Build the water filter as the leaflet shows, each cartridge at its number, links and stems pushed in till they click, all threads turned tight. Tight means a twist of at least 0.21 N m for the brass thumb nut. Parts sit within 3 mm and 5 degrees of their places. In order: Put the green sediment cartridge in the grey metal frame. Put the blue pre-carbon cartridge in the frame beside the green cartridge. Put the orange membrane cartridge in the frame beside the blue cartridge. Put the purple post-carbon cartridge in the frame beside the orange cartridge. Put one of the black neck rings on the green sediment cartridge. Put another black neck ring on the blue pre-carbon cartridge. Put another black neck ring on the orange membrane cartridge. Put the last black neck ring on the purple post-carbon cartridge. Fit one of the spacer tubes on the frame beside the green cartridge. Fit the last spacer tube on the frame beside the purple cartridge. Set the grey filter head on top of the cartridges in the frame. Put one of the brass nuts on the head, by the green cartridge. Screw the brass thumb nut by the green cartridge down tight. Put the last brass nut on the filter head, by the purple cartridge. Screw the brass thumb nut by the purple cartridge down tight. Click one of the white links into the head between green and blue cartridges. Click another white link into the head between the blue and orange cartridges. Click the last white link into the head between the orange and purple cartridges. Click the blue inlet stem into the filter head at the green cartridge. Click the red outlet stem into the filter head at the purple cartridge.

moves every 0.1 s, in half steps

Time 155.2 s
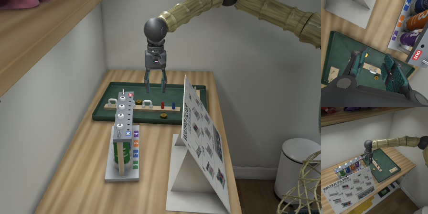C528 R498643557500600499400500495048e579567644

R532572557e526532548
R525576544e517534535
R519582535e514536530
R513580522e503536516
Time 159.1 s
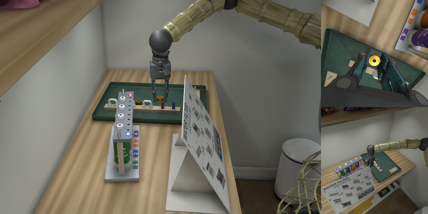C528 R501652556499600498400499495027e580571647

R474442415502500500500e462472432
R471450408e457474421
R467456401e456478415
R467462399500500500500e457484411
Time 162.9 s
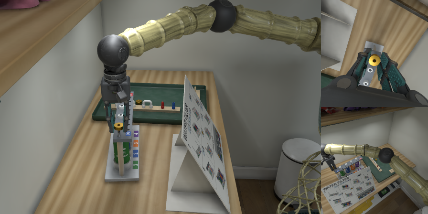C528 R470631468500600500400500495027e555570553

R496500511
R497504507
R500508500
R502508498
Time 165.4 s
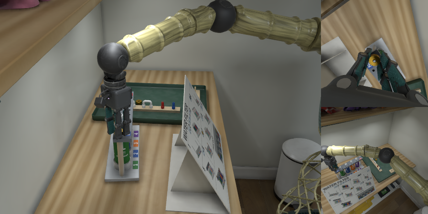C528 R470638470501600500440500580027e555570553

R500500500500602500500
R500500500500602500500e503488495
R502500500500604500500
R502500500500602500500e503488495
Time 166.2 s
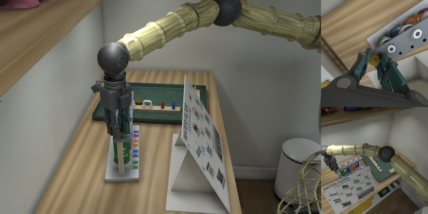C528 R470638470501600500578500562027e557564550

R500500498500608500500e506486491
R500500498500602500500
R500500498500590500500
R500500498500546500510
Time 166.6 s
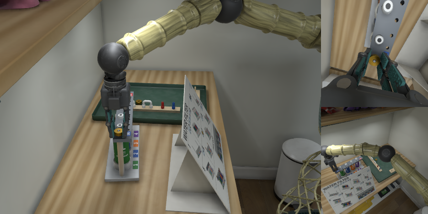C528 R470638470501600500600499492027e559560548

R500500498500484500509e496508503
R500500498500434500500
R500500500500408500500e492518510
R502498500500400500500
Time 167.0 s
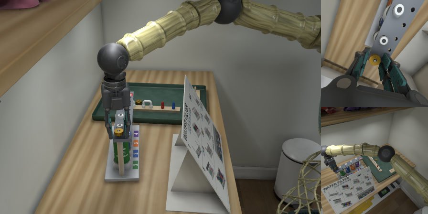C528 R470638469501600500598500519036e558562549

R500498500500396500500e492518510
R498498500500398500500
R500500502500396500500e493514507
R502498500500396500500
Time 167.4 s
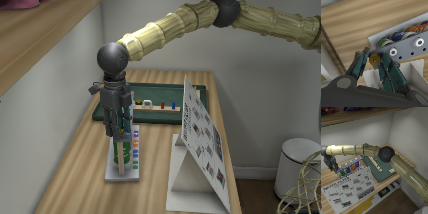C528 R470638470501600500549500587036e557566551

R502498500500396500500e496514509
R500496500500396500500
R500498500500398500500e493518506
R500498500500396500500
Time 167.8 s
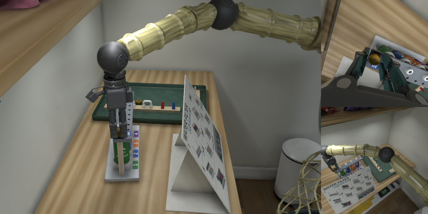C528 R470637470501600500474500597036e556568552

R500500500500396500500e495516505
R500496500500396500500
R502498500500396500500e497510505
R500498500500396502500
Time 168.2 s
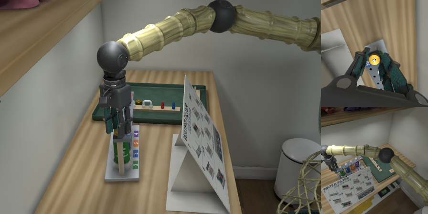C528 R470636470501600500414501551036e555571553

R500500500500398500500e497514507
R500500500500396500500
R502502498500396500500e497514505
R502498498500396500500
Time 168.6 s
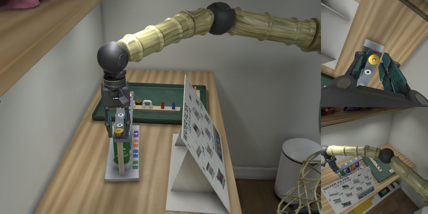C528 R470637470500600500403500476036e554574555

R502500500500396500500e497512505
R500500500500396500500
R500500500500396500500e497514505
R500498500500404500500
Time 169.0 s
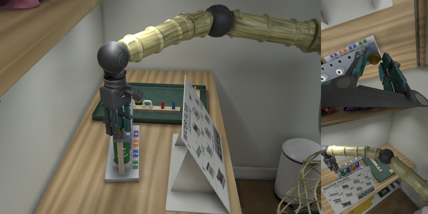C528 R470636470500600500448500415036e554576555

R500500500500416500500
R500500500500456500464
R502500500500518500500e498504500
R500500500500566500500
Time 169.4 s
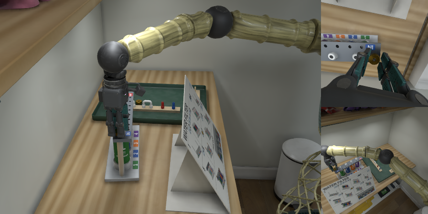C528 R470637470500600500474500403027e554577556

R500500498500592500500
R500500498500602500500e504490499
R500500498500604502500
R500500500500606502500e500494498
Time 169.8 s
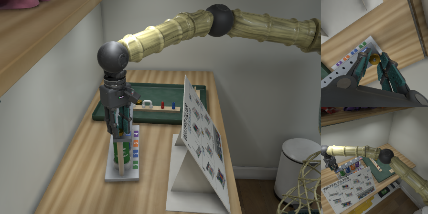C528 R470637470501600500423501436027e554574555

R500500498500604500500
R500500498500602500500
R500500498500604502500e503486495
R500500498500604502500
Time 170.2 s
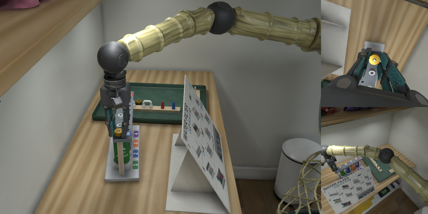C528 R470637470501600500402500518027e555572554

R500500500500604500500e503488495
R500500498500604500500
R500500498500602500500e503492495
R500500498500604500500
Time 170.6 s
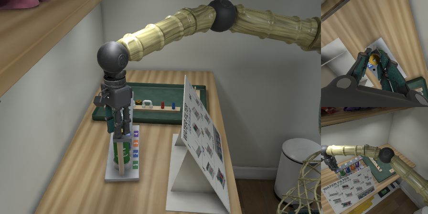C528 R470637470501600500443500582027e555570553

R500500500500604500500
R500500498500604500500e505486495
R500500498500602500500
R500500498500604500500e505488493
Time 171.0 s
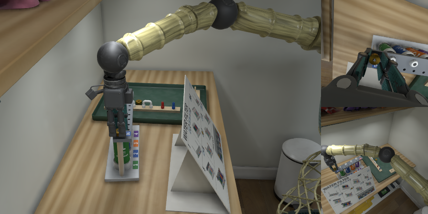C528 R470637470501600500516500599027e556567552

R500500498502604500500
R500500498500604500500e505488493
R500500498500602500500
R500500498500602500500e506484491
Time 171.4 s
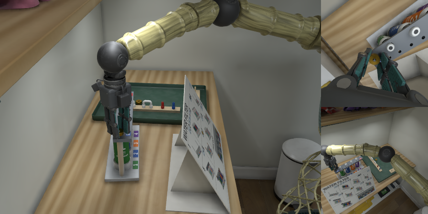C528 R470637470501600500581499559027e558564550

R500500498500604500500e506484491
R500500498500598500500
R500500498502584500500e506492491
R500500498502560500500
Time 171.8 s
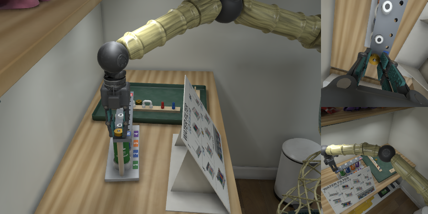C528 R470637470501600500600499492027e559561548

R500500498500528500500
hold
hold
R500500498500468500510
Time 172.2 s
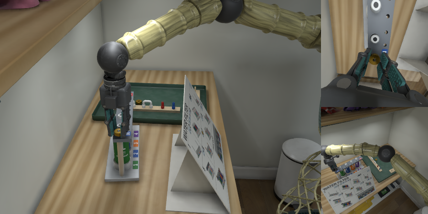C528 R470637470501600500598499479027e559560547

R500500498498436500509
R500500500498414500500e493514514
R500498502500404500500
R500500500500398500500e492520510
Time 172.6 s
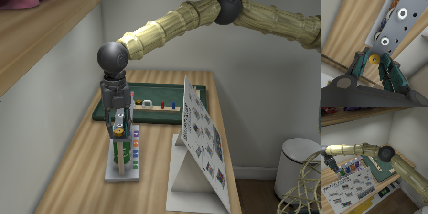C528 R470637470501600500593499537036e558563549

R500500498500396500500
R500500500500396500500
R502500502500396500500e494516511
R502500500500398500500
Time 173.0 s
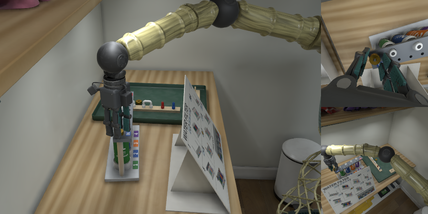C528 R470637470501600500541499591036e557566551

R500500500500396500500
R500498500500396500500e493516506
R502498500500398498500
R500500500498396498500
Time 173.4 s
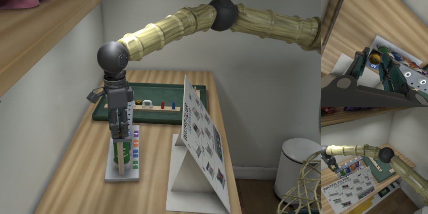C528 R470637470501600500465500594036e556569552

R500500500498398500500e493516507
R500500500500396500500
R500500500500396500500
R500500498500396500500e499512504
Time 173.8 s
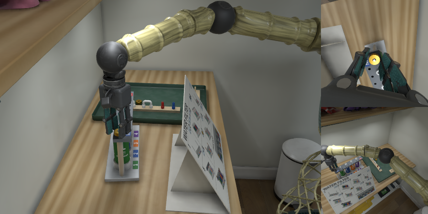C528 R470637470502600500409501542036e555572553

R502500500500396500500
R500500500500396500500e499512504
R500498500498396500500
R502500500498396500500e496512509
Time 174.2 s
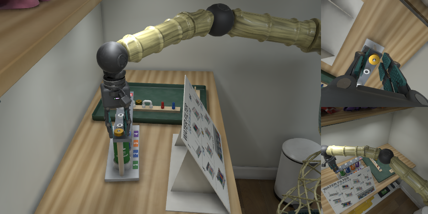C528 R470637470501600500406501467036e554574554

R500500500500396500500
R500500500500396500500e498510502
R500500498500400500500
R502500500500410500500e499510506
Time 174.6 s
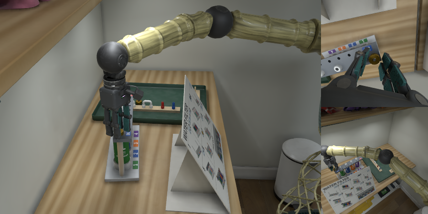C528 R470637470501600501456501410036e554576555

R502498500500432500464
R500500500500488500500
R500500500500544500500
R500500500500580500500e500498498
